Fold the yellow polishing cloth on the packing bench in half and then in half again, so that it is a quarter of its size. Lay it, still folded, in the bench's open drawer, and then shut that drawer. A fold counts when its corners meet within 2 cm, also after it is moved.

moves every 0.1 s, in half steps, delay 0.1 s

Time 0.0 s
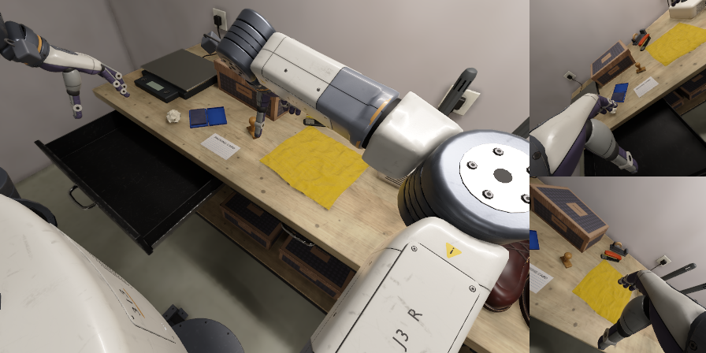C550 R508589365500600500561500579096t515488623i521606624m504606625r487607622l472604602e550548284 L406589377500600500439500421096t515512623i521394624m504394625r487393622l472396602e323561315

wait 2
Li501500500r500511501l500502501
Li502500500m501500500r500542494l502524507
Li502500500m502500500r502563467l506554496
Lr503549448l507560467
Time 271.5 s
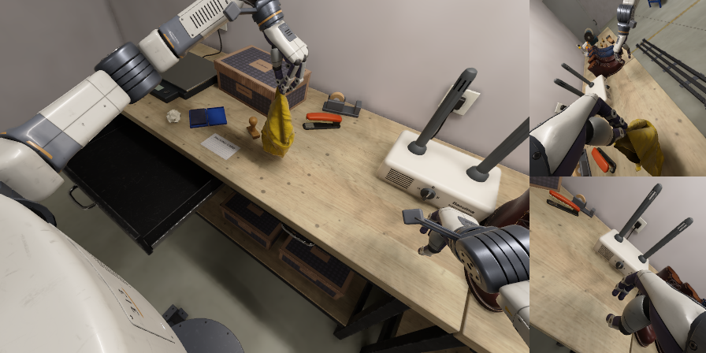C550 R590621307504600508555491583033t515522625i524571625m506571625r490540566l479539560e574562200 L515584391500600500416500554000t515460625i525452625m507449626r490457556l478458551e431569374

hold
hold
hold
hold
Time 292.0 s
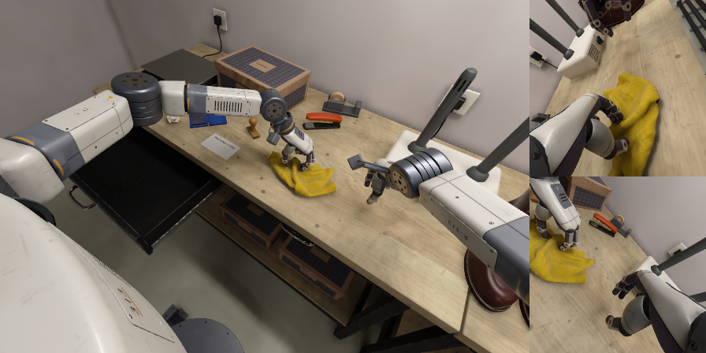C550 R573628343500600500530500595039t515520625i524574625m506574625r490540566l479539560e575556241 L529646383492600501401492513035t515478624i524428626m506428625r490460566l478461559e430584374

L473450503500492490500e450470517
L461456503499492492500
L457468502499492494500
L467484502499496494500
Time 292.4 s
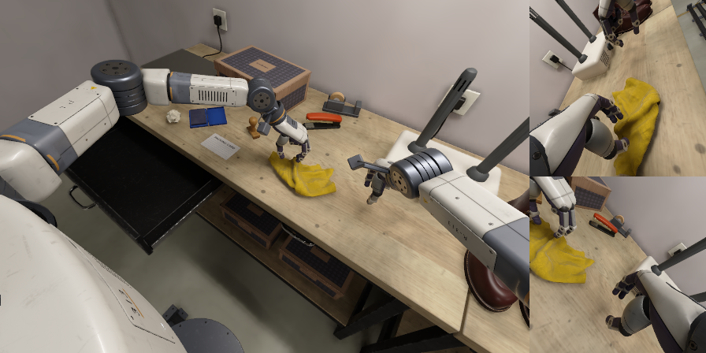C550 R573628343500600500530500595039t515520625i524574625m506574625r490540566l479539560e575556241 L524637384498600500400498507035t515478624i524428626m506428625r490460566l478461559e422579377

L484496501498498498500
hold
hold
hold
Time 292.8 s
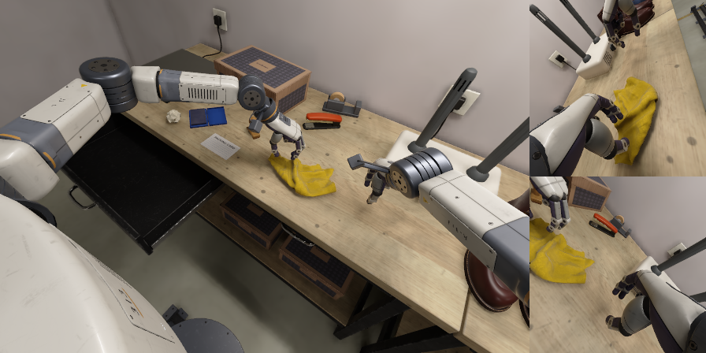C550 R573628343500600500530500595039t515520625i524574625m506574625r490540566l479539560e575556241 L520636384500600500400500506035t515478624i524428626m506428625r490460566l478461559e416578378

R498504512500504502500t500502500i500499500m500499500 L499500506500494500500t500499500i500501500m500501500
R493508527497508504500t501507499i500497499m500497499 L496500511500486502500t501495499i500503499m500503499r500500499l500500499
R490512545497512506500t500504500i500496500m500496500 L494502519499478504500t500499500i500501500m500501500r499500500l500501500
R490514555499514508500t500505499i500498500m500498500 L495502526497470506500t500496500i500502500m500502500r500500499
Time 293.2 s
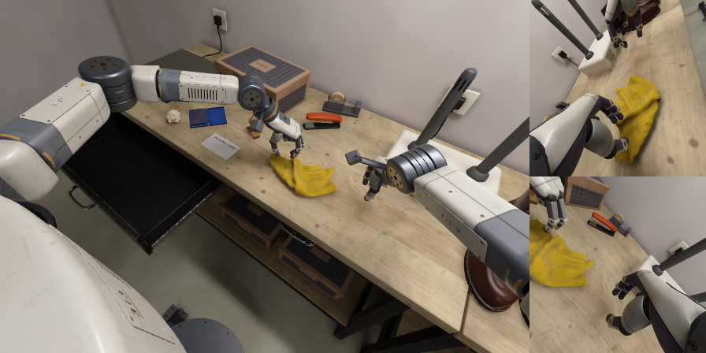C550 R572629347498600499533502594033t515524624i524572625m506572625r490540566l479539560e575557244 L520636385499600499400499499031t515476624i524430625m506429625r490460565l478461559e416578378

R489518561499516508500t500499500i500499500m500499500 L495502528497468506500t500492498i500504499m500504499r500500498l501500498
R487518561497516508500t500499500 L493500525499468506500t500501500i500499500m500501500r500500501l501500500
R485518560497516508500e474510568 L493502525499466508500i500498501
R487516561499516508500e472512566 L493502527499466508500i500498501m500498501
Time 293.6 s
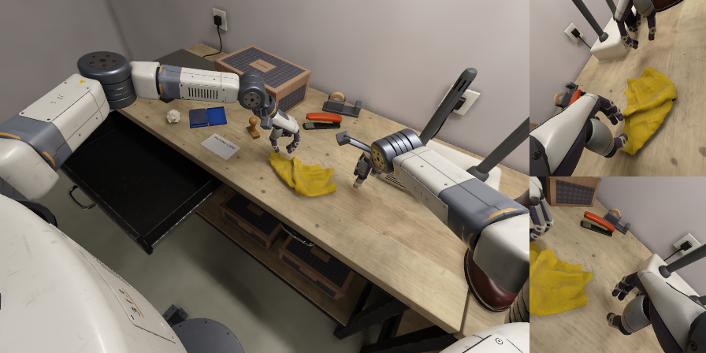C550 R570632359492600497544506590031t515524624i524570625m506570625r490540566l479539560e571559257 L519636391495600497403495476027t515473623i524431625m506432625r490460565l479461559e416575378

R487518561499518508500 L493502527499468506500
R489518561498518510500 L493502527499468506500
R487516559497516508500 L493500525499468506500
R488516557497516508500 L494500523499468506500
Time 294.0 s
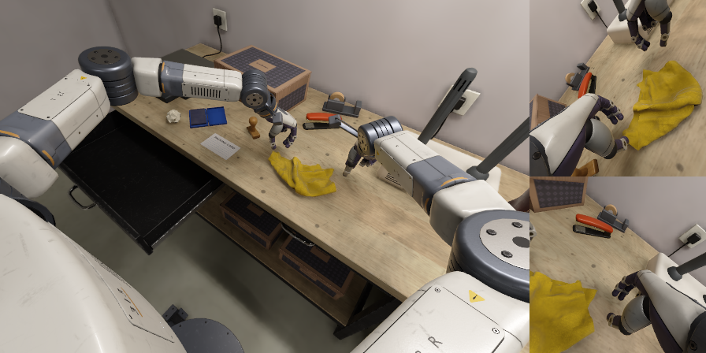C550 R567636372485599497554511583031t515524624i524570625m506570625r490540566l479539560e564563271 L517636396492599494412490454031t515476624i524430626m506430625r490460566l479461559e418573377

R490512545499512506500 L494502519499476506500
R494510531499508504500 L497502516499482504500
R497504516
R499502506500502500500
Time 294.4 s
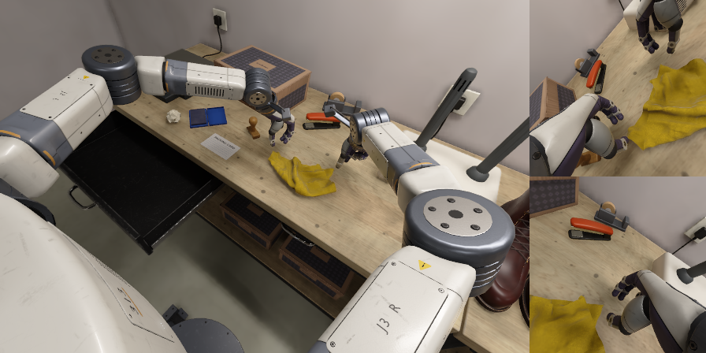C550 R565639381481598497560515579031t515524624i524570625m506570625r490540566l479539560e557568281 L516637400490599491421486440031t515476624i524430626m506430625r490460566l479461559e420572377

hold
hold
hold
R494506501501510494500 L502508498502494498500
R487514502500518488500 L505518495505486495500
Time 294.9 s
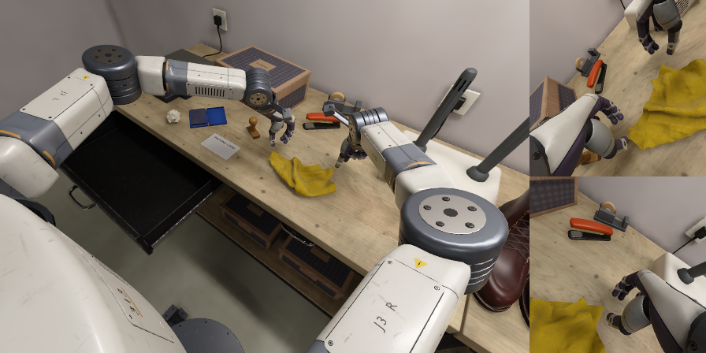C550 R565639381481598497561514578031t515524624i524570625m506570625r490540566l479539560e556568282 L516637400490599492422487439031t515476624i524430626m506430625r490460566l479461559e421572377

R479520502497524481500 L506526491507484493500e504504501
R477522502495526481500e471494527 L506528491507482493500e507500497
R479526502497522483500e475512526 L507534493505484493500
R486534501498516487500e480522519 L507538495505490495500
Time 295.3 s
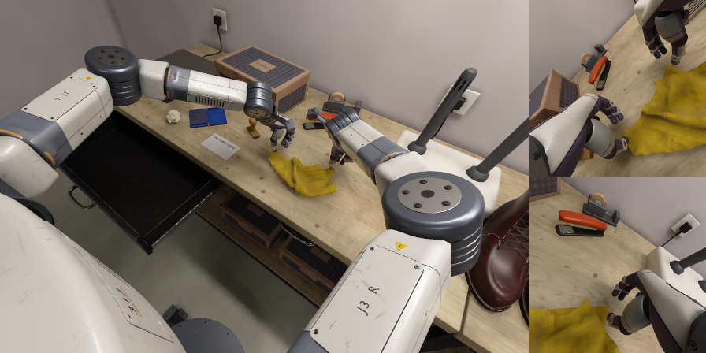C550 R561643382493600498575507566031t515524624i524570625m506570625r490540566l479539560e552566286 L517642399495600495429493430031t515476624i524430626m506430625r490460566l479461559e421572377

R494530501 L505532497502496498500
R498526500 L500526498
R500520500 L500520500
R500516500 L500518500
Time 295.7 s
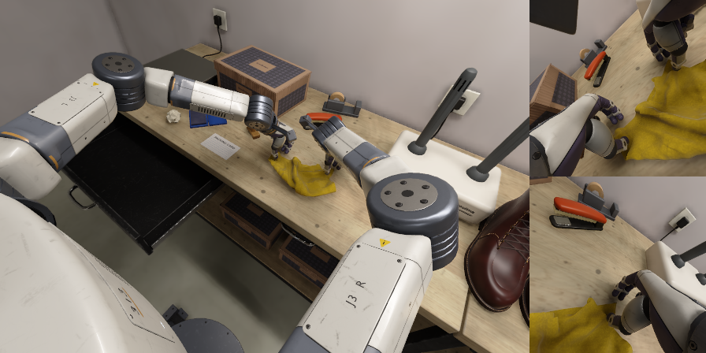C550 R560649382497600498578504562031t515524624i524570625m506570625r490540566l479539560e549570289 L518649398497600496431495428031t515476624i524430626m506430625r490460566l479461559e423576376

R500510500 L500512500
R500504500
hold
hold
R498502498t500511500i500489500m500489500 L498504498t500489500i500511500m500511500
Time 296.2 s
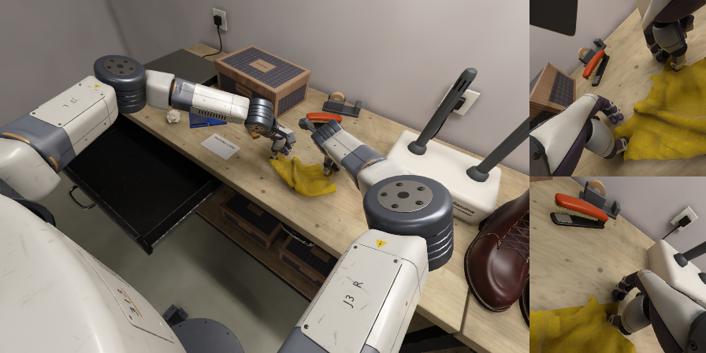C550 R560650382497600498578504563031t515524624i524570625m506570625r490540566l479539560e549571289 L518650398497600497431495428031t515476624i524430626m506430625r490460566l479461559e423577376

R496502497e505504495 L497502495t500496499i500503499m500502499r500500499
R497502495t500502500i500497500m500499500e507508495 L495504495t501491498i499506498m500504498r500500498l500499498
R497502495t501506498i499498499m500498499r500500499l500500499e507508495 L494502497t501488497i499507498m500506498r500500497l501500497
R494502497t501511497i499496499m500495498r500500497l500500497e505506497 L494500497r500500497l501500497
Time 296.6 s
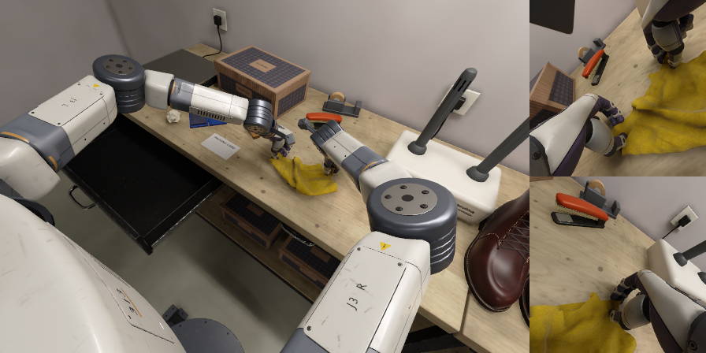C550 R559650381497600498578504562016t515532624i524562625m506563625r490540566l479539560e550572289 L518651397497600497431495428016t516468623i523437624m506436624r490460565l479461558e423577376

R494500497t501514496i499493498m499492497l501500497e505504497 L495500495r500500497l501500497
R494500497r500500497 L497500495t500496499m499502499r500500497
R497500495m500497499r500500497l501501498 L497500495i500502500m499502500r500500497l500500498
Rl500500498 Lt500498500m500502500r500500497l500500498
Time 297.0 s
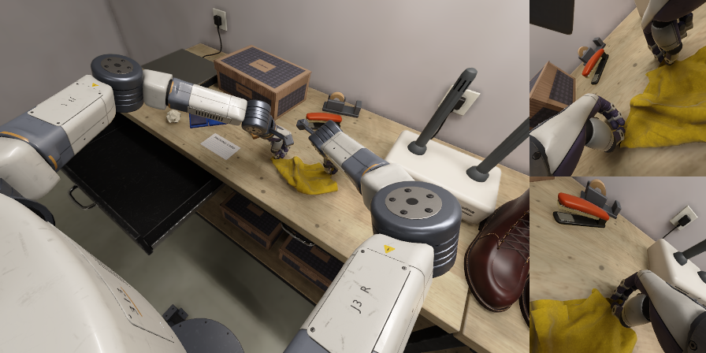C550 R558651380497600498578504563000t516544621i523557623m506556622r490540562l479540556e551572288 L517651396497600497431495428000t516458621i523443624m506442623r490460561l479461555e422577377

R500500500i500498500r500500497l500500498 Lt500498500i500502500m500502500l500500498
Rt500503499l500500498 Lt500497500i500503500m500502500r500499498l500499498
Rt500504499i500497500m500498500r500501497l500501498 Li500503499r500499498
Rl500501498 Lt500496499i500504499m500503499l500499499
Ri499497499m500497500l500501498 Lt500498499i500503499r500499499l500499499
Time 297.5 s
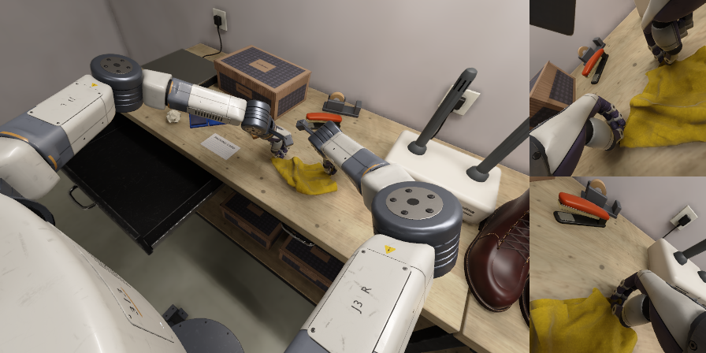C550 R558651380497600498578504563000t516544621i523556624m506556623r490540559l479540553e551572288 L517651396497600497431495428000t516457622i523445624m506445624r490460558l479460552e421577377

Rt500503499r499501499 Lt500500501i500501500m500501500l500499499
Rt500501500i500498500m500499500l500501499 L500500500t500502501m500499501r499498500l500499500
R504490499502500498500t499499501i500499500m500501500r500501499 L498490500502500498500t500503501i500499500m500498501l500500501
R511478498503498496500t499497501i500501500r500501500 L498474502505500497500i500499501r500500502l501501502
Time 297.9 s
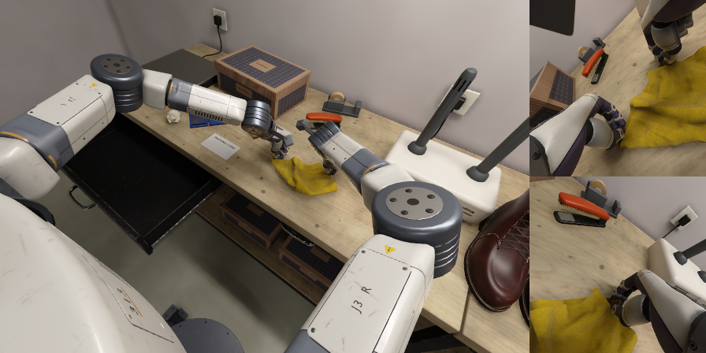C550 R558651380497600498578504563000t516543622i523556625m506555624r490542557l478542551e551572288 L517651396497600497431495428000t516458623i523446624m506445624r490458557l478458551e421577377

R515470497503496496500t499497501m500501501r500500501l501499502 L497464504505498495500t500503501m500499501r500501503l501501503
R513468496503496496500t499497501r500500503l501499503 L497464506505498495500t499505501i500497501m500497501r500502508l501502507
R511478496503496496500t500497501i500501501m500501501r500499504l501499503 L497476504
Rl500499503
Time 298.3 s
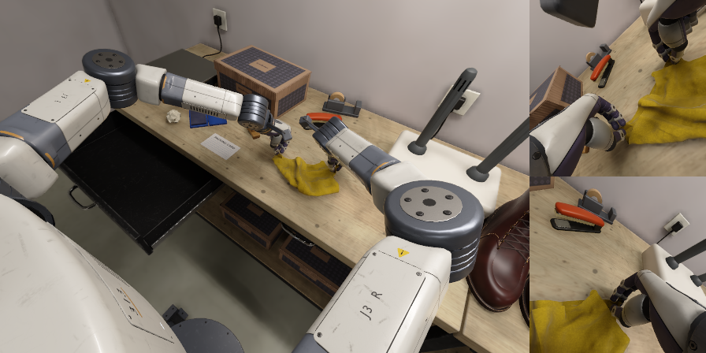C550 R561645379499600500577500564002t515540623i523557624m506556625r490542559l479541553e553569286 L516644397500600500432500427005t515463624i524443625m506442625r490460563l479461557e419574377

R502500500500500500500r500499503l500499503 Lr500500502
R500500502 Ll500500501
Rr500500502
R500500500t500499501r500500502l501500501
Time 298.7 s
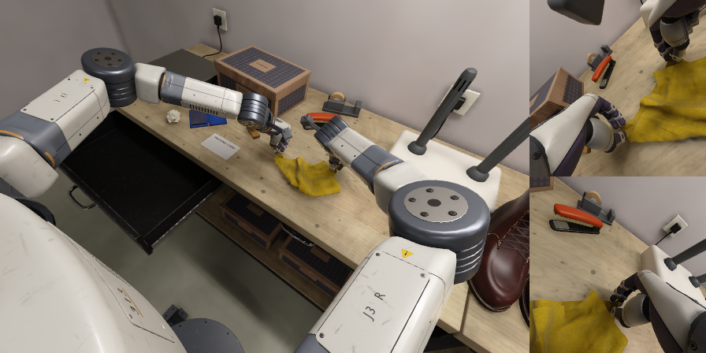C550 R561644379500600500576500565004t515538624i523558625m506557625r490541562l478540557e554568285 L516643397500600500432500427008t515464624i524442625m506441625r490460566l479461560e418574377

hold
R500500500l500500501 L500500500
Rr500500501 L500498502500502500500
R500500500500498500500t500501500m500499500
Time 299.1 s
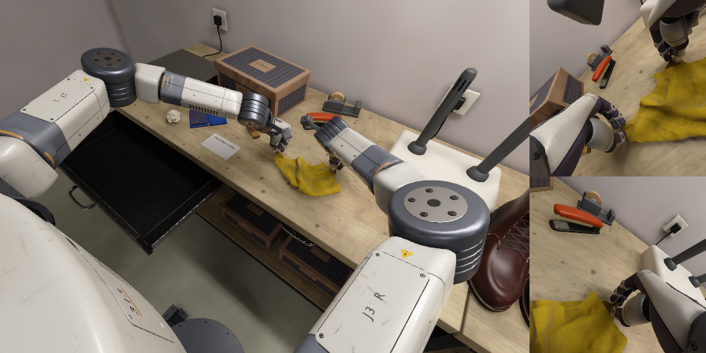C550 R561644379500600500576500565005t515537625i523558625m506557625r490541564l479540558e554568285 L516643397500600500432500427008t515464624i524442625m506441625r490460566l479461560e418574377

hold
hold
R500500500i500499500
Rt500504499i500497500m500498500 L499498506495498503500t500510500i500490500m500490500
R498504500t500508498i500496499m500496499r500500499l501500499 L499492518488496510500t500512500i500488500m500489500
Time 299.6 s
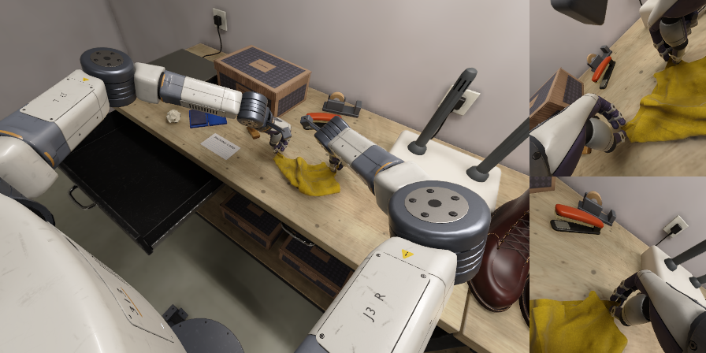C550 R561644379500600500576500565004t515538625i523557625m506556625r490541565l478540558e554568285 L516643397500600500431500428008t515464624i524442625m506441625r490460566l479461560e418573377

R498506500t501512496i499494498m500494498r500500497l501500498 L501484529481496517500
Rt501511496i499494498m500495498 L502482533478496518500
Rr500500497l500500498 L501486529483496515500
Rr500500497l500500498 L501492514490498508500
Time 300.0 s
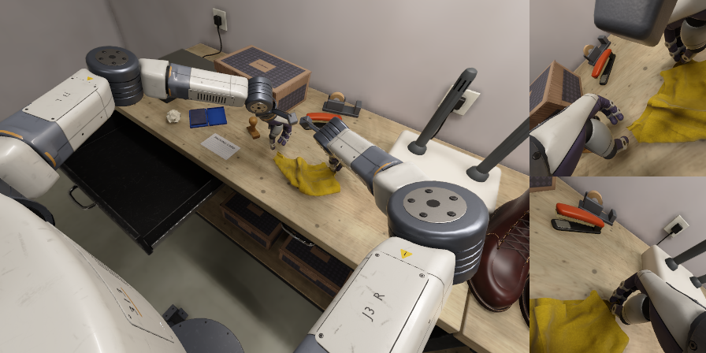C550 R561645379500600500576500565000t516543623i523554625m507554625r490540562l479540556e554568285 L515640402490599488434485426030t515476624i524430625m506431625r490460566l479461560e423572376

Rm499495497l500501498
Rr500500497l500501498
Rl500501498
R500502500r500501498l500501498
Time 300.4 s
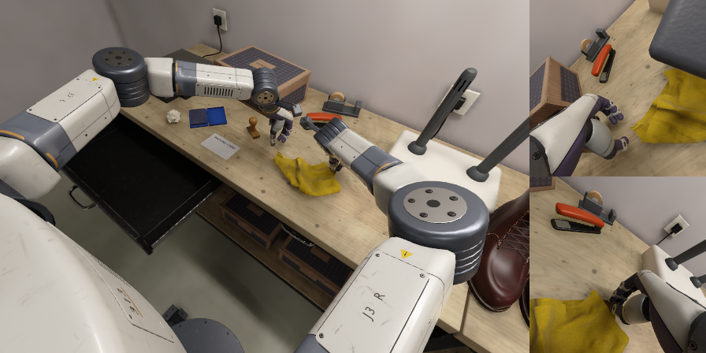C550 R561645379500600500576500565000t516543623i523554625m506554624r490540559l479541554e554568285 L515639403486598484435479427031t515476624i524430625m506430625r490460566l479461560e426572376

Rm500495498l500501498
Rr499501499
Rr499501499
R500500500500502502500 L500504498502500498500
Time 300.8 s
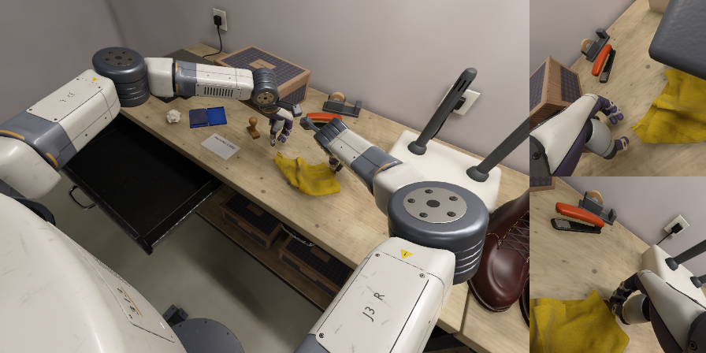C550 R561645379500600500576500565000t516543623i523554625m506554625r490541557l478542551e554569285 L516639403486598484435479427031t515476624i524430625m506430625r490460566l479461560e426572376

R502500498503506505500r500501499 L503518492510498492500
R504500499508510510500r500501499 L506530487519496485500
R506500499511516516500 L507538483522494482500e485506505
R506500499511518520500 L509536483519496483500
